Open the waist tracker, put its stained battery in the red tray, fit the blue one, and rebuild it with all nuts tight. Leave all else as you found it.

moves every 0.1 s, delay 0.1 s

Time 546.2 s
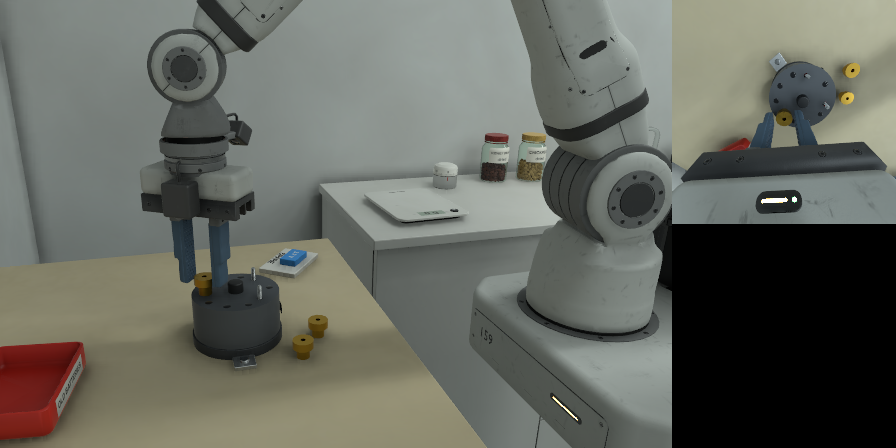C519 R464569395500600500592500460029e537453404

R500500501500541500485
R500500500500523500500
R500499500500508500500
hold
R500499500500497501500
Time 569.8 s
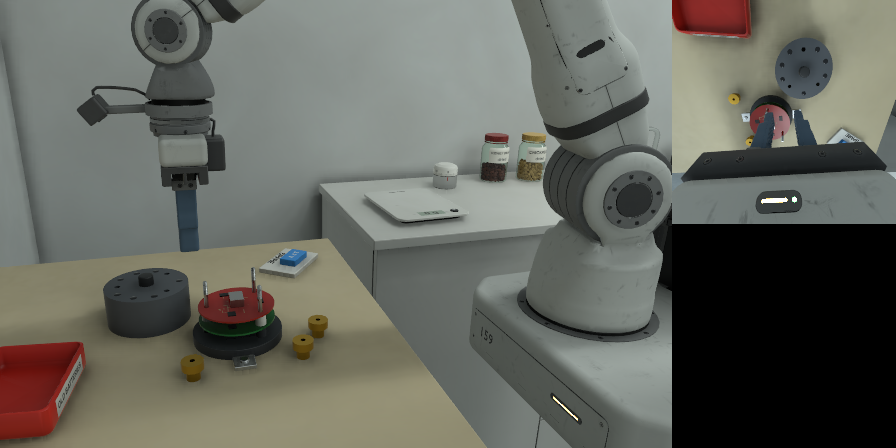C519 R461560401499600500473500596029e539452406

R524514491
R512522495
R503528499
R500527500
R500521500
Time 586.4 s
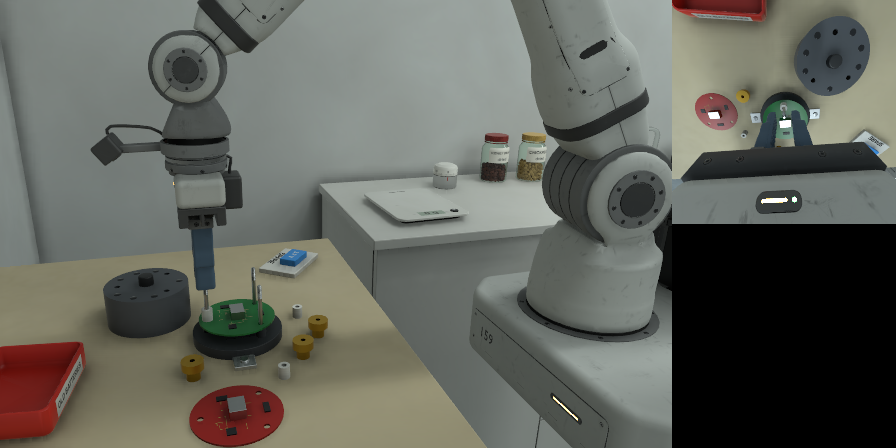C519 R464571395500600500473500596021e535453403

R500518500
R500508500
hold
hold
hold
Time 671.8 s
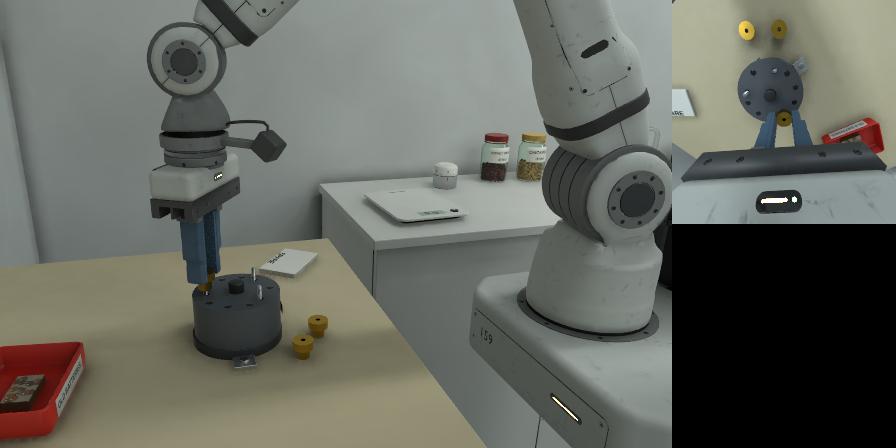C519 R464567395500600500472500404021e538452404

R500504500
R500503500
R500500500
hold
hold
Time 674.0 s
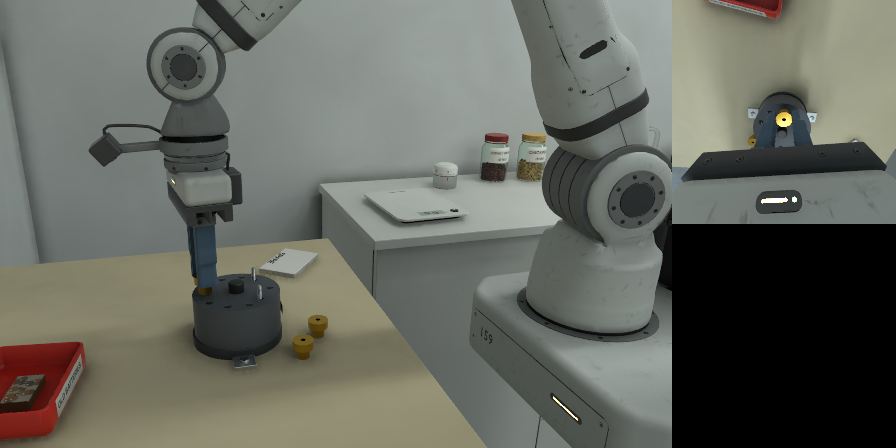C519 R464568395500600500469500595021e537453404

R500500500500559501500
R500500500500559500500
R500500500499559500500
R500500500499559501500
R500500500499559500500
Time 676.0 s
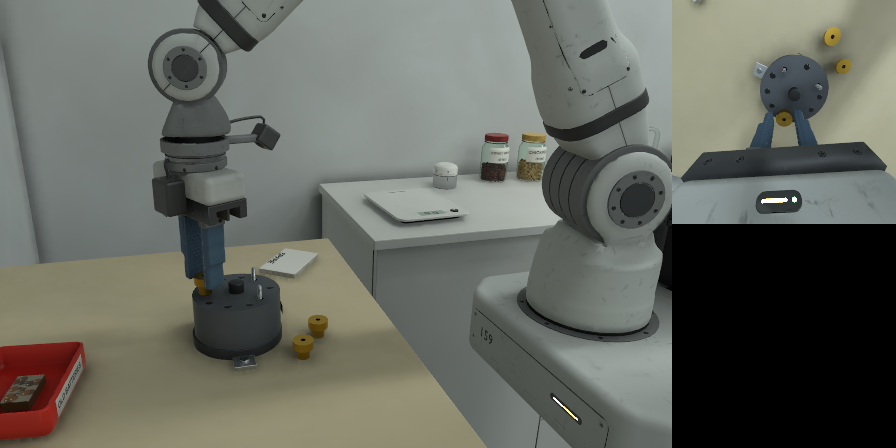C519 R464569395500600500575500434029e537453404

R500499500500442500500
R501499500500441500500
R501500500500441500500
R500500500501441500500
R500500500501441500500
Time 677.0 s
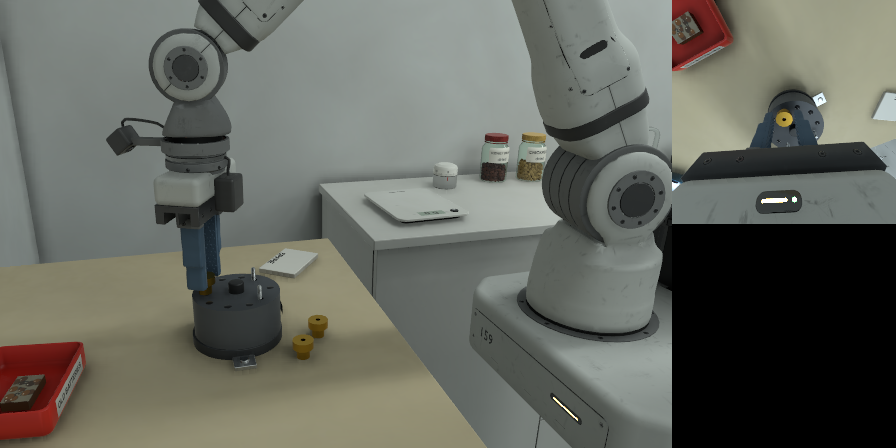C519 R464569395500600500508500600029e537453404

R500500500501441500500
R501500500500441500500
R500500500500441500500
R500500500500441500500
R500500500501441500500
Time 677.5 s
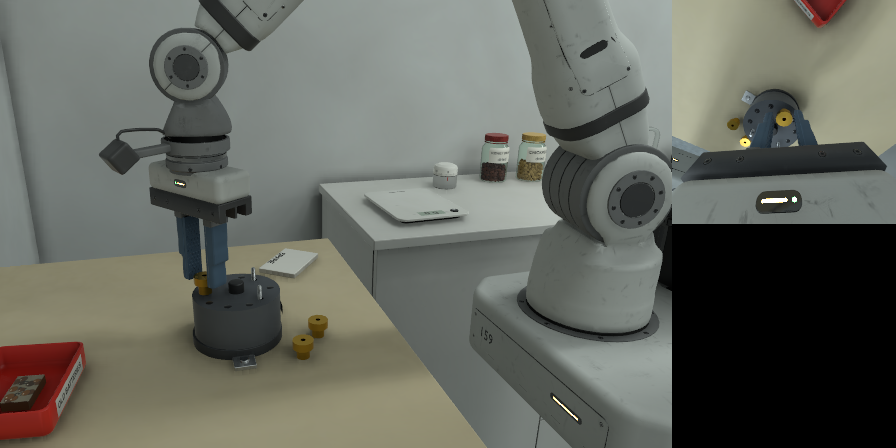C519 R464568395500600500414500551029e537453404

R500499500501441500500
R501499500500441500500
R500500500500441500500
R500500500500441500500
R500500500500443500500
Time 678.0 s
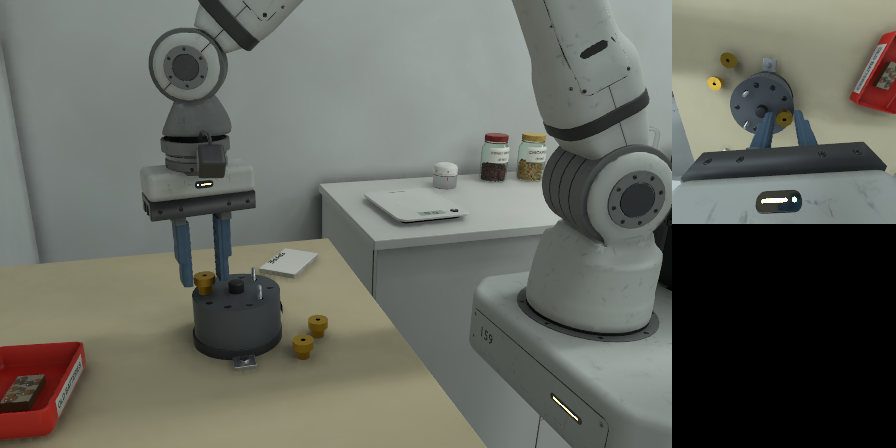C519 R464568395500600500416500445029e537453404

R500500500500449500500
R500500500500459500500
R500500500500476500500
hold
hold
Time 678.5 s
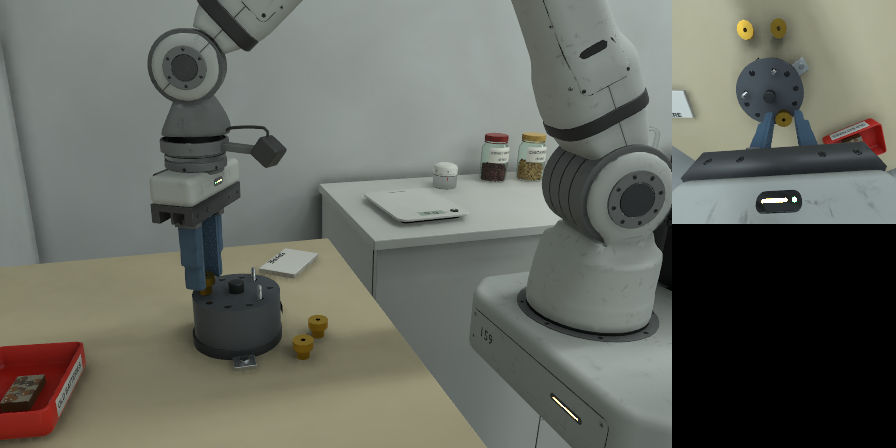C519 R464569395500600500473500404029e537453404

hold
R500499500500500500485
hold
hold
hold
R500500500
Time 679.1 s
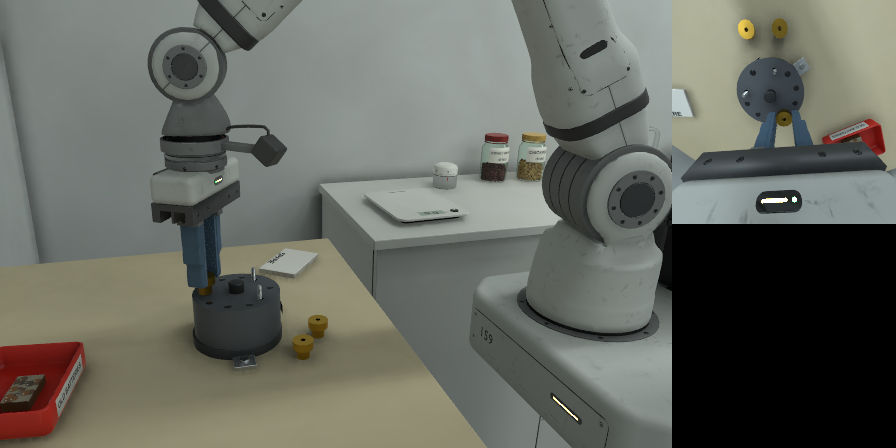C519 R464568395500600500473500404022e537453404

hold
R500500500500509500500
R500500500500525500490
R500500500500541500500
R500500500500551500500
R500500500500557500500
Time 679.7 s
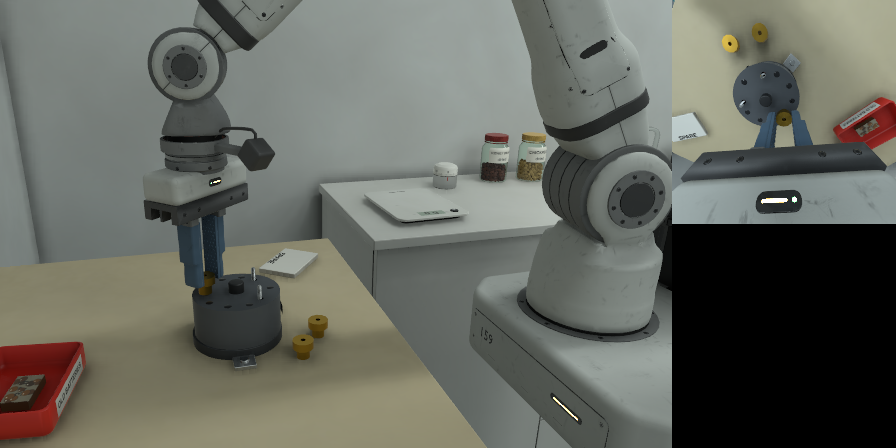C519 R464568395500600500442500419022e537453404

R500500500500559500500
R501500500500559500500
R501500500500559500500
R501500500500559500500
R501500500500559500500
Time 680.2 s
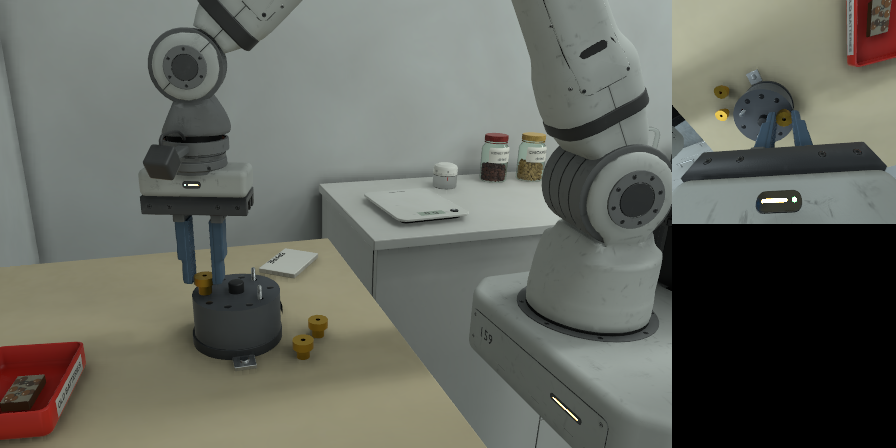C519 R464568395500600500401500514021e537453404

R501500500500559500500
R501500500500559500500
R501500500500559500500
R501500500500559500500
R501500500500559500500
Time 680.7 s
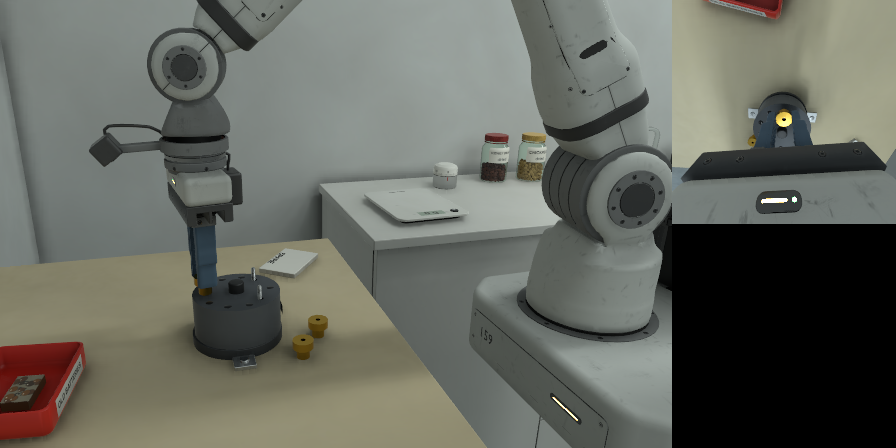C519 R464568395500600500469500595021e537453404

R501500500500559500500
R501500500500559501500
R501500500500559501500
R501500500499559500500
R501500500499559500500
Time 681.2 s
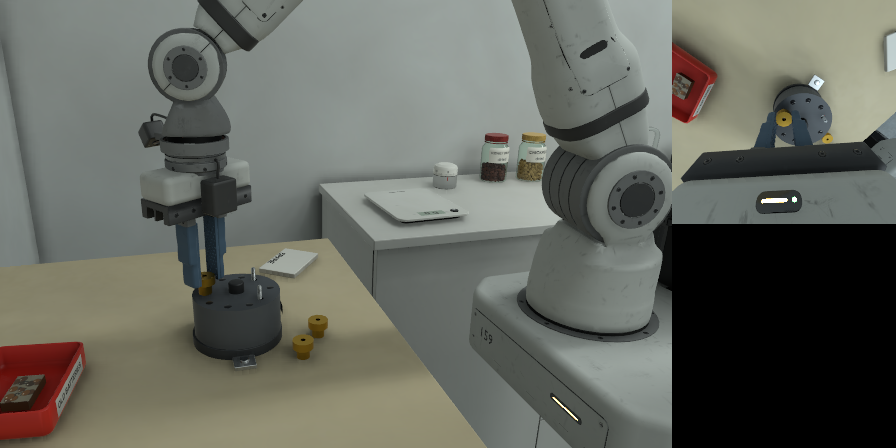C519 R464568395500600501572500570021e537453404

R501500500499559500500
R501500500500559500500
R501500500500559500500
R501500500500559500500
R501500500500555500500
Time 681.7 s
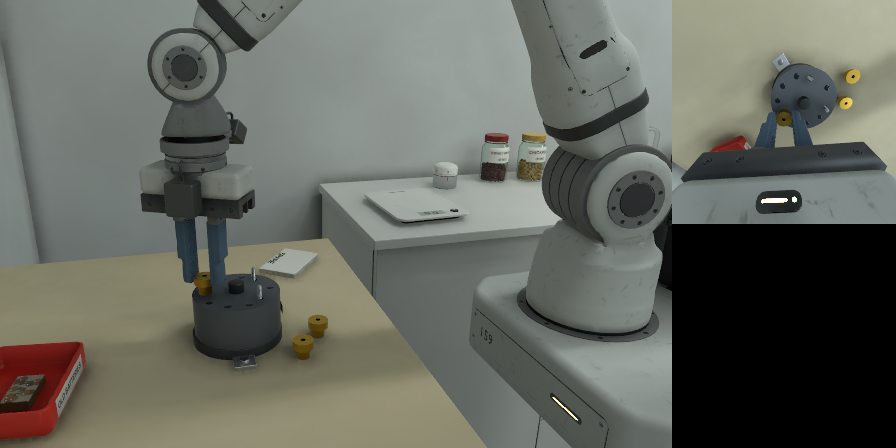C519 R464568395500600500594500467021e537453404

R501500500500547500500
R500500500500533501510
R500500500500515501508
R500500500500504500500
hold
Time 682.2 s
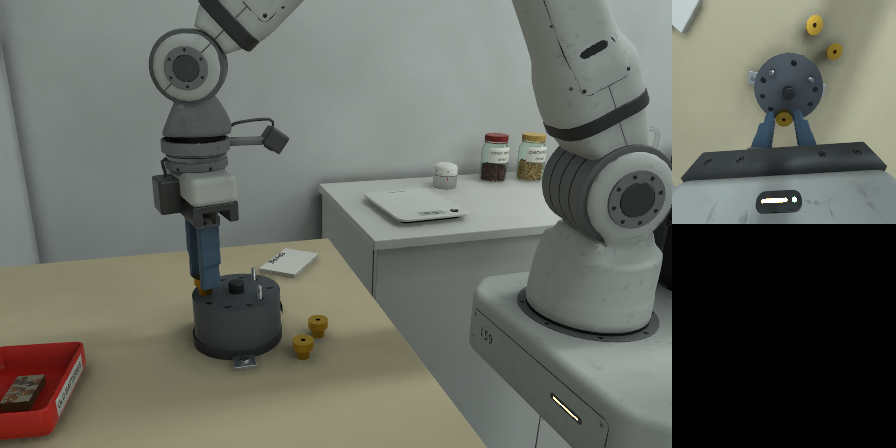C519 R464569395500600500549500413029e537453404

R500500500500491500500
R501500500500474500500
R500500500500459500500
R500500500500449500500
R500500500500443500500
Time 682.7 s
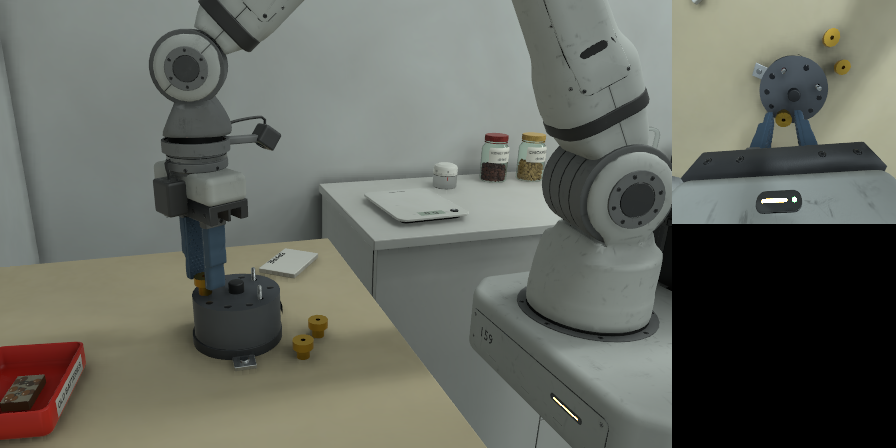C519 R464569395500600500576500435029e537453404

R500499500500441500500
R500499500500441500500
R500500500500441500500
R500500500500441500500
R500500500501441500500
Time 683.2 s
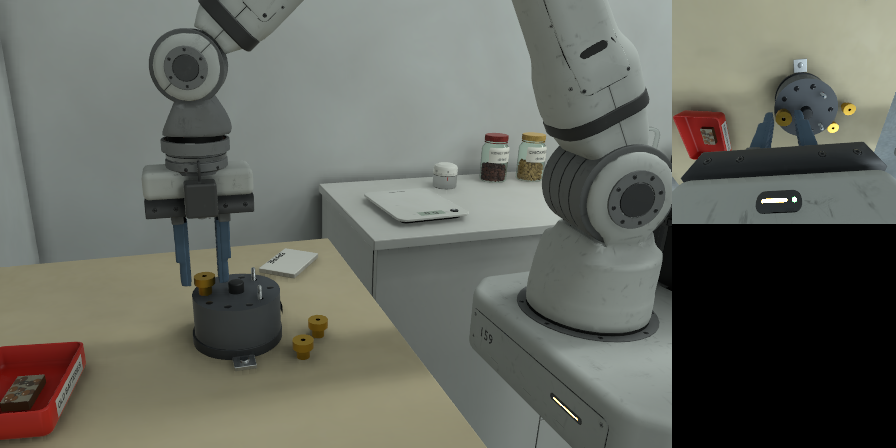C519 R464569395500600500593500537029e537453404

R500500500501441500500
R501500500500441500500
R500500500500441500500
R500499500500441500500
R500500500501441500500
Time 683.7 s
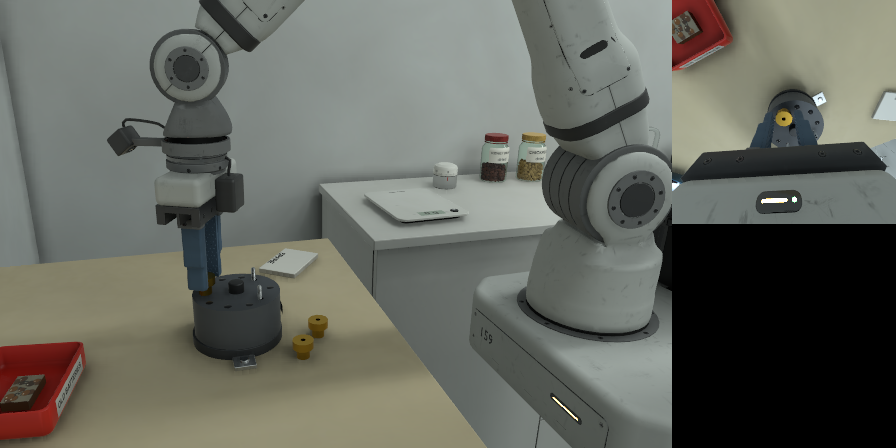C519 R464569395500600500508500600029e537453404

R500500500501441500500
R500500500500441500500
R500500500500441500500
R500500500501441500500
R500499500501441500500
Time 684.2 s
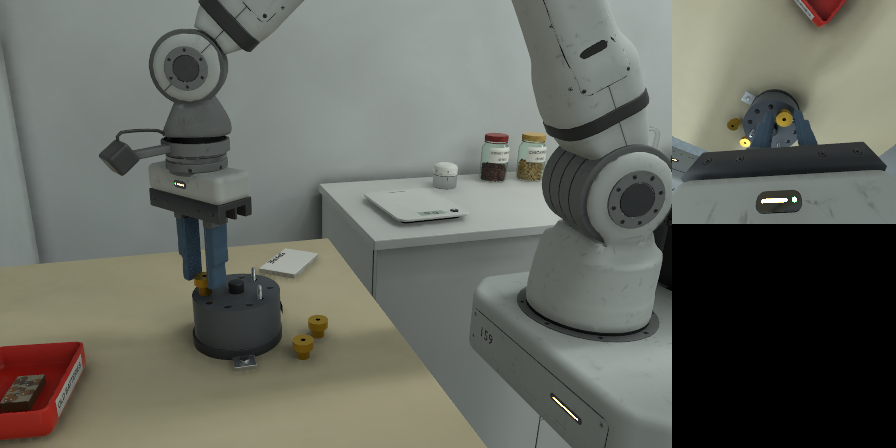C519 R464569395500600500414500551029e537453404

R500499500500441500500
R501500500500441500500
R501500500500441500500
R500500500500441500500
R500500501501446500500
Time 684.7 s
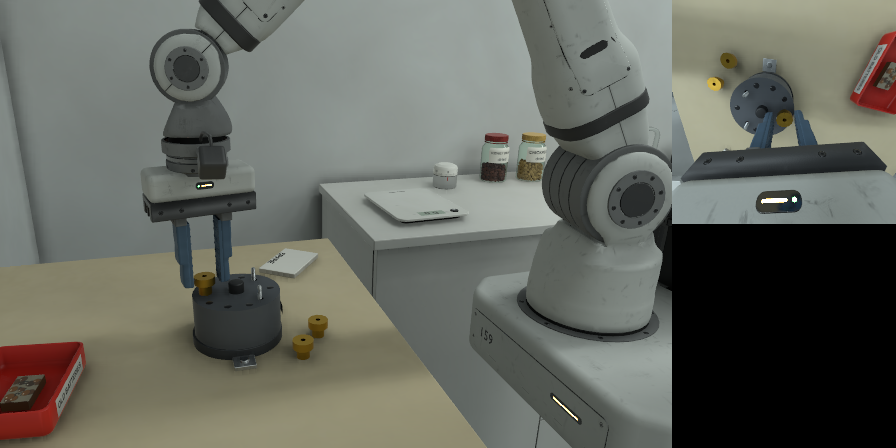C519 R464569395500600500416500445029e537453404

R500500500501453500500
R500499500500467500500
R500500500500485500500
R500500500
hold
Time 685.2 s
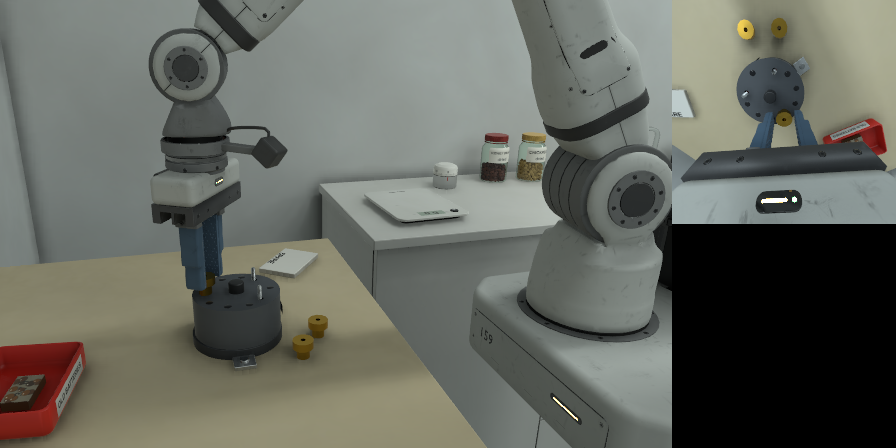C519 R464569395500600500473500404029e537453404

hold
R500500500500500500485
hold
hold
hold
R500499500
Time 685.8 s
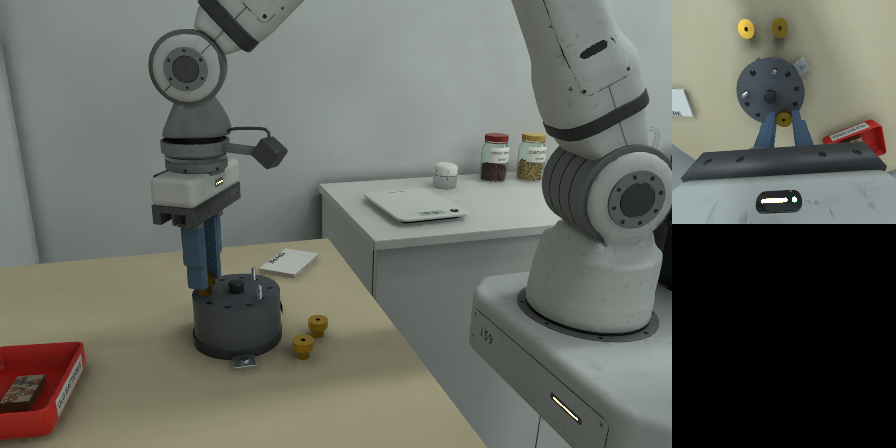C519 R464569395500600500473500404022e537453403

hold
R500499500500509500500
R500499500499525500490
R500499500499541500500
R500499500500552500500
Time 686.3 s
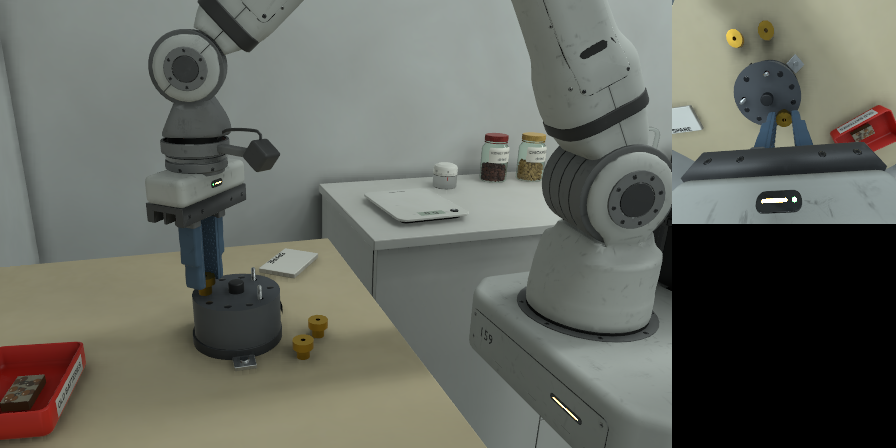C519 R464569395500600500450500414022e537453404

R500499500500557500500
R500499500500558500500
R500499500500559500500
R501499500500559500500
R501499501500559501500
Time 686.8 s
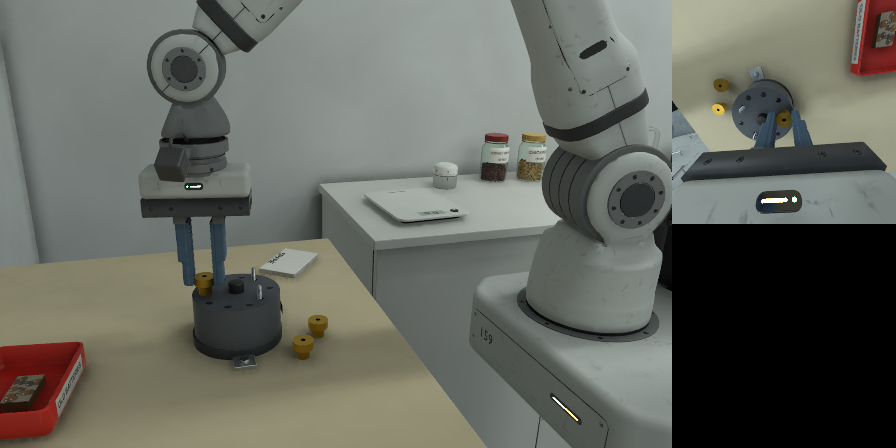C519 R464569395500600500400500503021e537453404

R501499501500559501500
R501499500500559500500
R501499500500559500500
R501499500500559500500
R501499500499559500500
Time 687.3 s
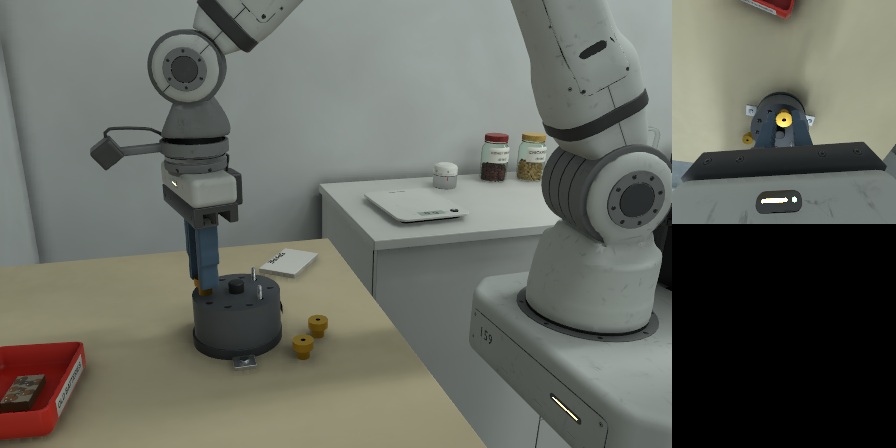C519 R464569395500600500459500591021e537453403

R501499500499559500500
R501499500499559500500
R501499500499559500500
R501499500499559500500
R501499500500559500500
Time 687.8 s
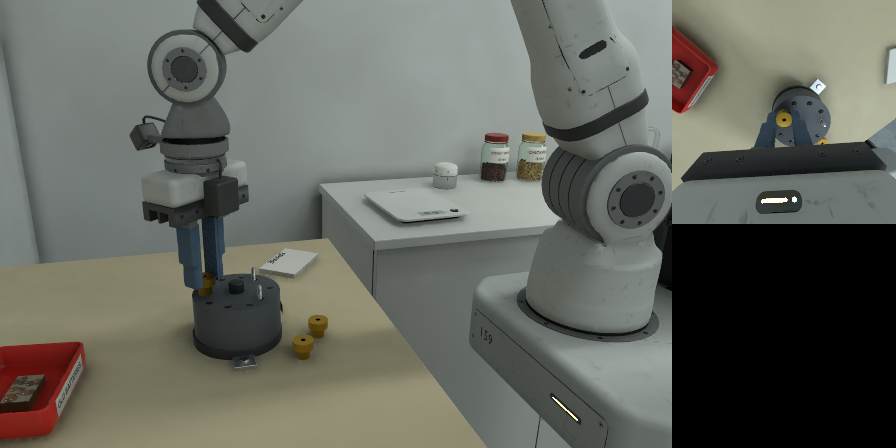C519 R464569395500600500563500577021e537453404

R501499499500559500500
R501499499499559500500
R501499499499559501500
R501499499500560501500
R501499499500559500500
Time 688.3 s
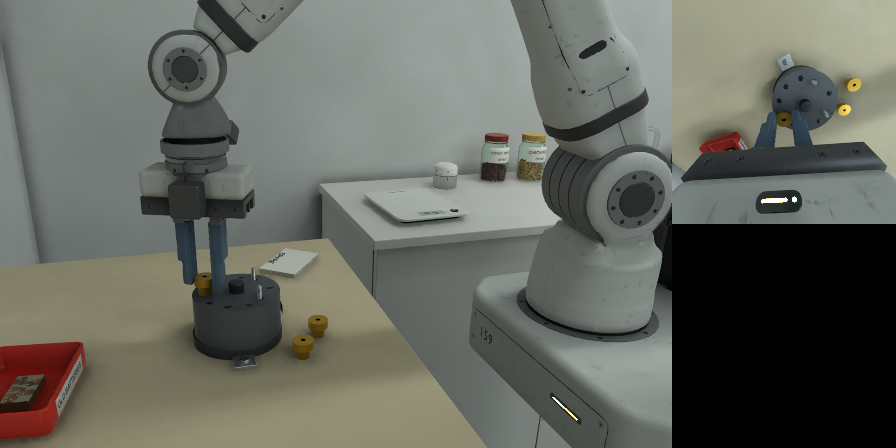C519 R464569395500600500597500477021e537453404

R501499499500555500500
R500500499500547500500
R500500499500533500510
R500499500500515500508
hold
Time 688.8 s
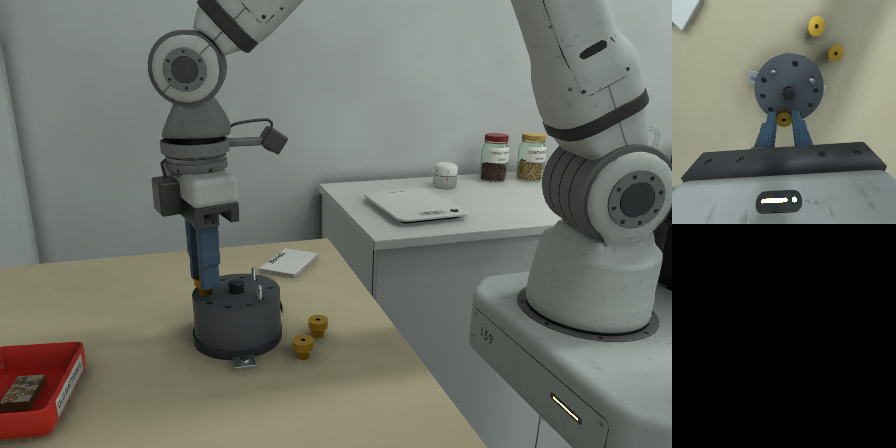C519 R464569395500600500549500413025e537453404

R500500500
R500500500500491500500
R500500500500475500500
R500500500500459500500
R501500500500448500500
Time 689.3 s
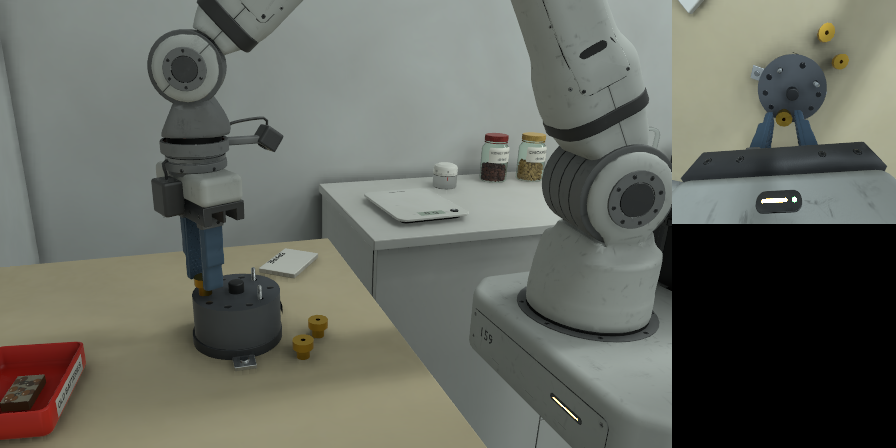C519 R464569395500600500569500428029e537453404

R501500500500443500500
R500500500500442500500
R500500500500441500500
R500500500500441500500
R500499500500441500500
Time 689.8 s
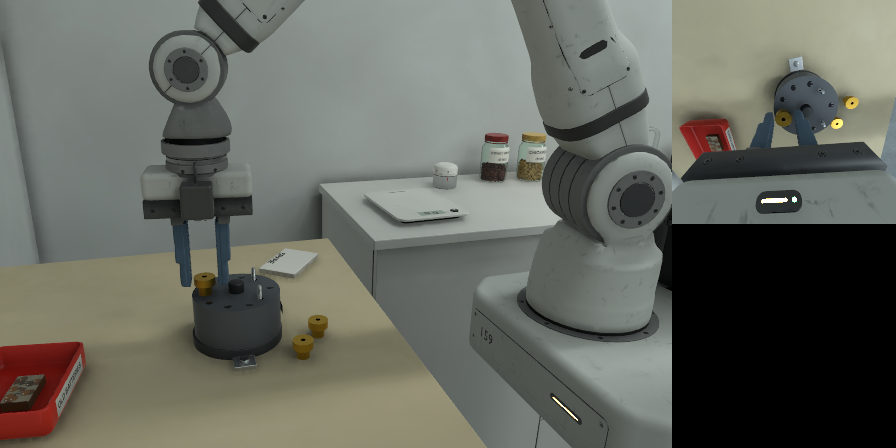C519 R464569395500600500596500527029e537453404

R500499500500441500500
R500500500500441500500
R500500500501441500500
R500500500501441500500
R500500500500441500500
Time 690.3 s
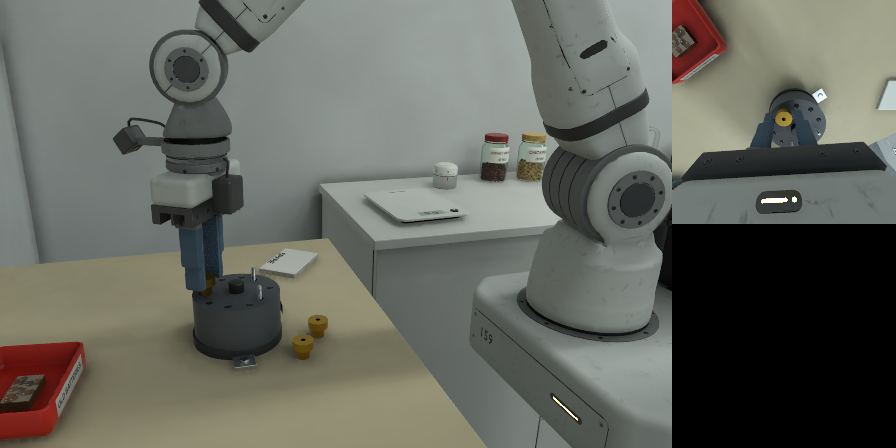C519 R464569395500600500519500598029e537453404

R500500500500441500500
R500500500500441500500
R500499500501441500500
R500499500501441500500
R500500500500441500500
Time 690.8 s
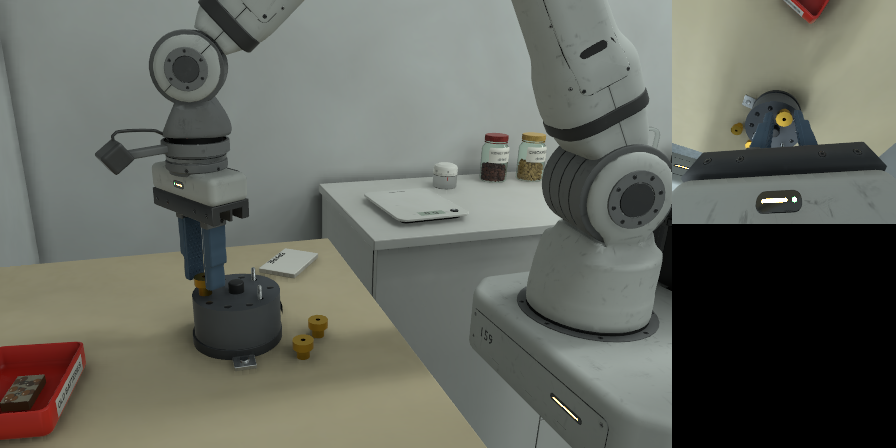C519 R464569395500600500420500560029e537453404

R500500500500441500500
R500500500501441500500
R501500500501441500500
R501500500500441500500
R500499501500441500500
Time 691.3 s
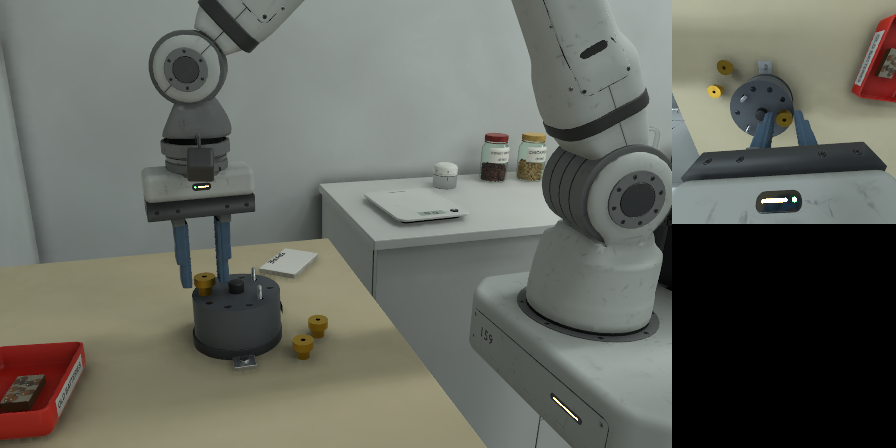C519 R464569395500600500411500455029e537453403

R500499500500446500500
R500500500500453500500
R500500500500467500500
R500500500500485500500
hold
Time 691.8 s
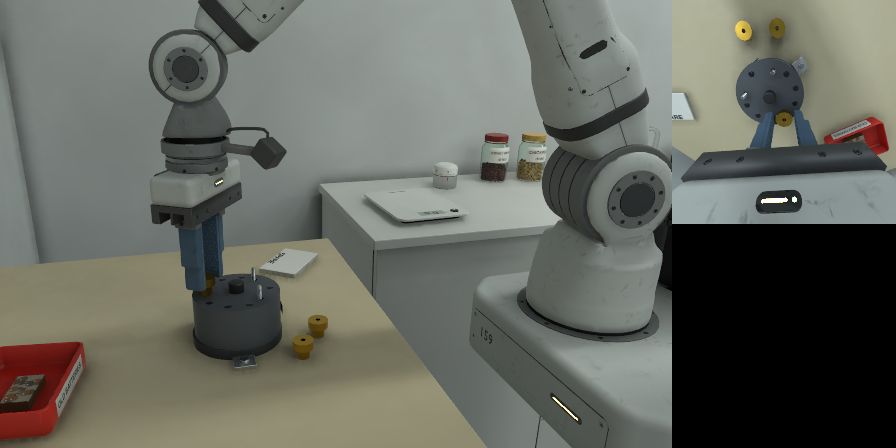C519 R464569395500600500472500404029e537453404

hold
R500500500500500500485
hold
hold
hold
hold
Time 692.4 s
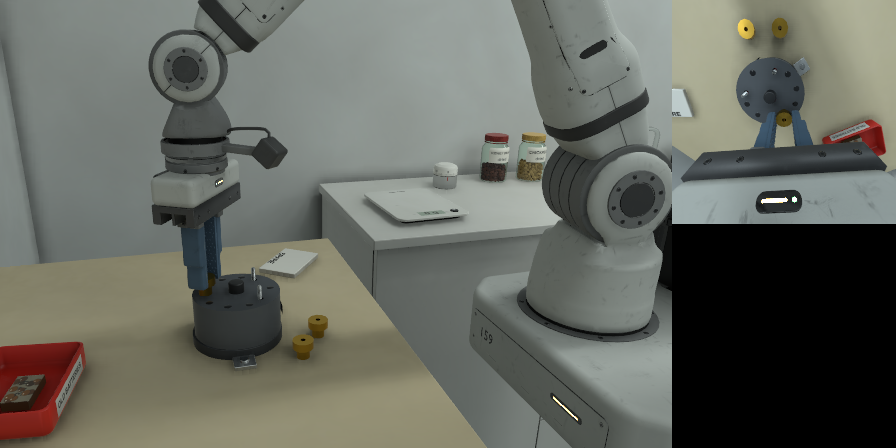C519 R464569395500600500473500404022e537453404

hold
R500500500500503500500
R500500500500517500490
R500500500500533500500
R500500500500547500500
R500500500500555500500
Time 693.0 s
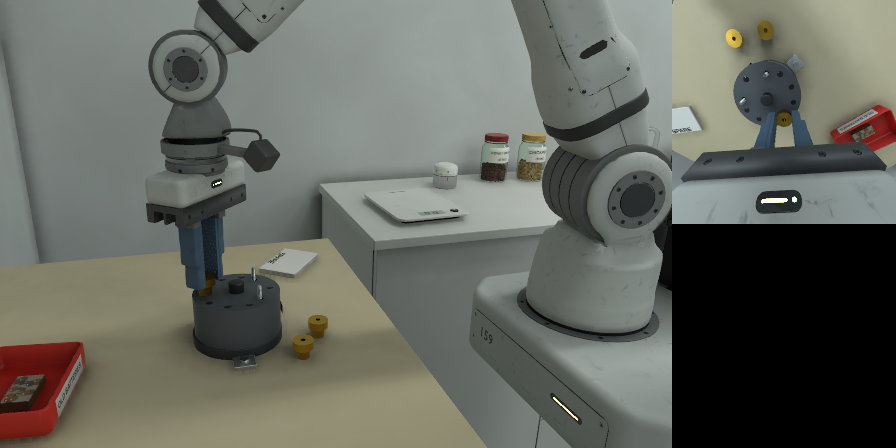C519 R464569395500600500450500414022e537453404

R500500500500558500500
R500500500500559500500
R500500500500559500500
R501500500500559500500
R501500500500559500500
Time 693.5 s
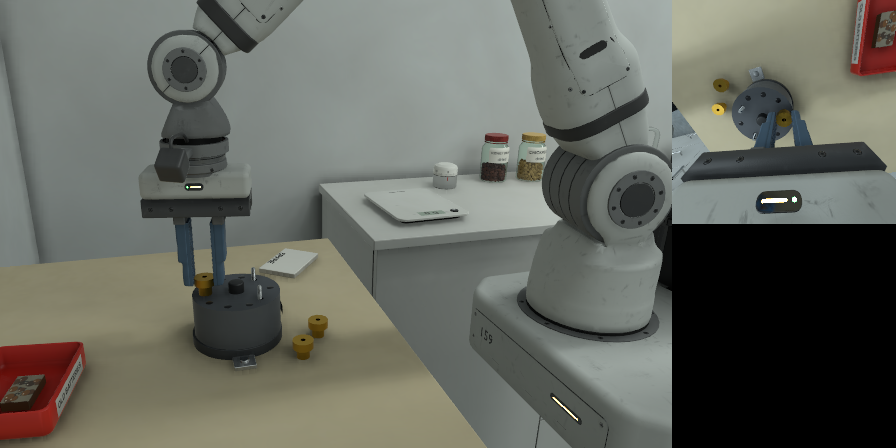C519 R464569395500600500400500503021e537453403

R501500500500559501500
R501500500500559501500
R501500500499559500500
R501500500499559500500
R501500500499559500500
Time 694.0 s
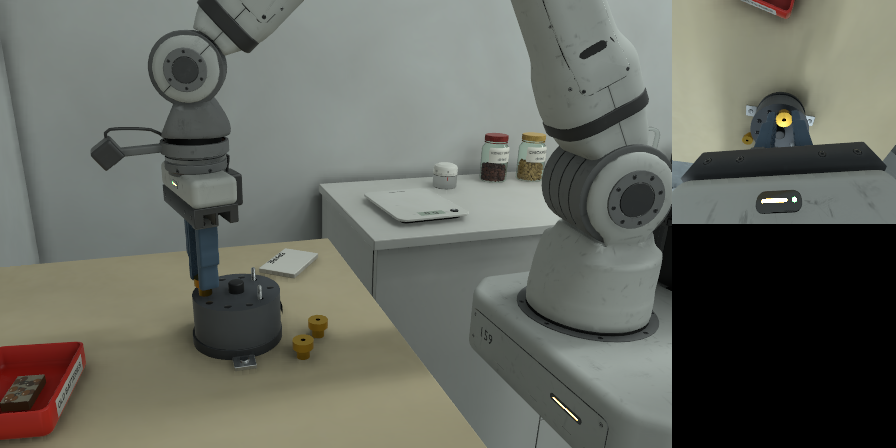C519 R464569395500600500459500591021e537453404

R501500500499559500500
R501500500499559500500
R501500500499559500500
R501500500499559500500
R501500500499559500500
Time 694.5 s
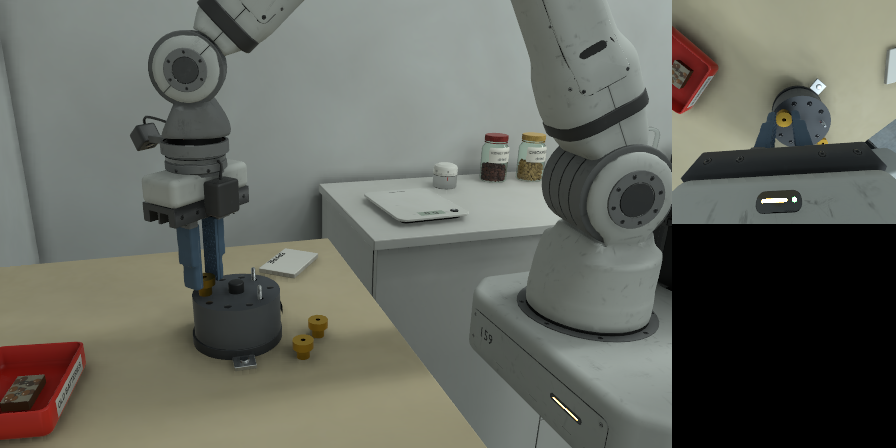C519 R464569395500600500563500577021e537453404

R501500499499559500500
R501500499499559500500
R501500499499559500500
R501500499500559500500
R501500499500558500500
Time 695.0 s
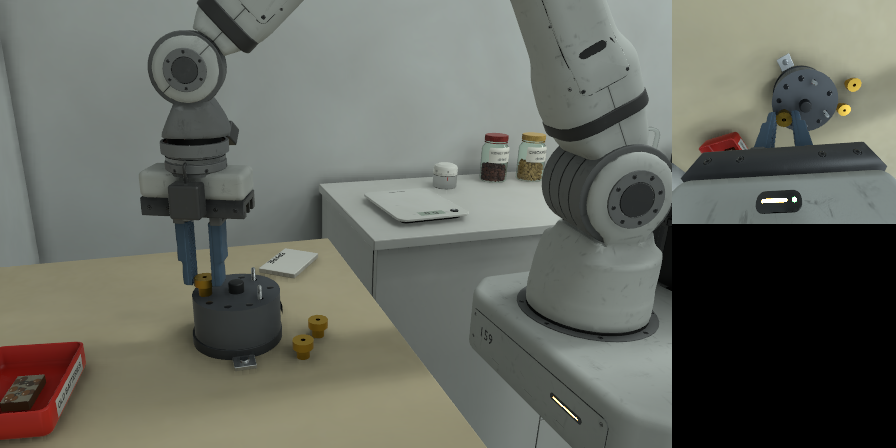C519 R464569395500600500597500478021e537453404

R500500499500552501500
R500500499500542501510
R500500500500524500508
hold
R500499500
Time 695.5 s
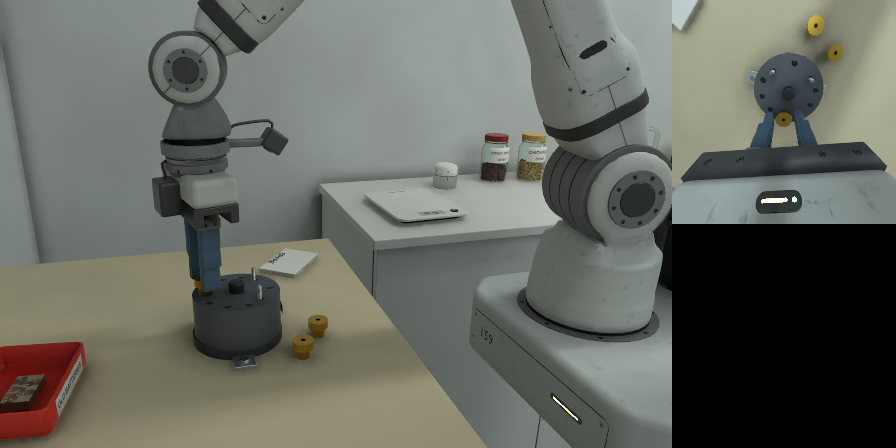C519 R464569395500600500549500413031e536453404

R500499500500498501500
R500500500500488501500
R500500500500475500500
R500500500500460500500
R500500500500448500500
